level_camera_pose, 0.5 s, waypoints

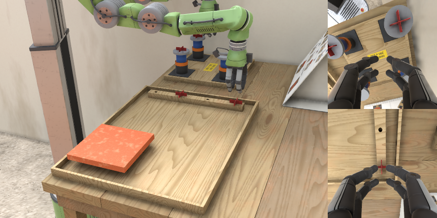R 236 616 1348, 0 100 0, 41 0 91, 16, tips 19 -17 146, 18 16 146, -18 17 147, -18 -17 146. L 180 538 1791, 0 100 0, 70 0 71, 17, tips 19 17 147, 18 -16 146, -18 -17 146, -18 16 147. Base. Camera 1515, -2 46 89, 100 5 0
R559654587500600500541500591016t500500500i500500500m500500500r500500500 L545635698500600500570500571017t500500500i500500500m500500500r500500500 B500500500

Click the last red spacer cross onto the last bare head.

R559663587500600500541500591017t500501500i500499500m500499500r500501500 Lt500500499
